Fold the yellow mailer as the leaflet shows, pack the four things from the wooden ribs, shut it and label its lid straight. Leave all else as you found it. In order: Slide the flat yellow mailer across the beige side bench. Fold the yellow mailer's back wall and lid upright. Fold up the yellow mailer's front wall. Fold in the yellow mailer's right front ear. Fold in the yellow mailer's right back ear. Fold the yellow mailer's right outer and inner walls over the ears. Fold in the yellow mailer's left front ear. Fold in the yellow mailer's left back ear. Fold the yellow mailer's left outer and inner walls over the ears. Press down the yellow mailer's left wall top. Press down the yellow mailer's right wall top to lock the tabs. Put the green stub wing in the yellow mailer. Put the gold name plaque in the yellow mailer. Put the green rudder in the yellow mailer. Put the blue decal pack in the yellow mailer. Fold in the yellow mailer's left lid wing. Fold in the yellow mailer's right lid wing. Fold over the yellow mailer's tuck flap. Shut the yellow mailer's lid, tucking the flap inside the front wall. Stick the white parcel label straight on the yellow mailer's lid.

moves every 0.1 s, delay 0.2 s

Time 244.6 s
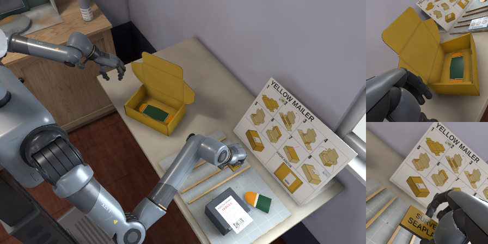C554 R539759394500600500585500552021t517520607i526572609m506544566r487541559e454733323 L419753498500600500401500484036t516480623i526427624m506427624r485427621e305695494

hold
hold
R484499517500498500500
R469499533500495500500
R463500540500493500500
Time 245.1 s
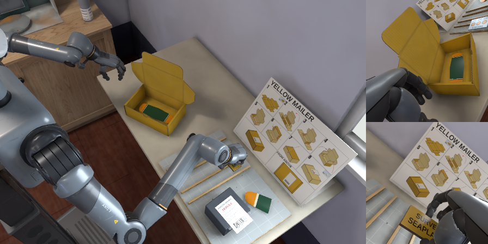C554 R540760394500600500585500552022t517520607i526572609m506545565r487542558e454733323 L419753498500600500401500484036t516480623i526427624m506427624r485427621e305695494

R462500540500492500500
R463499540500492500500
R464499539500493500500
R463500539500493501500
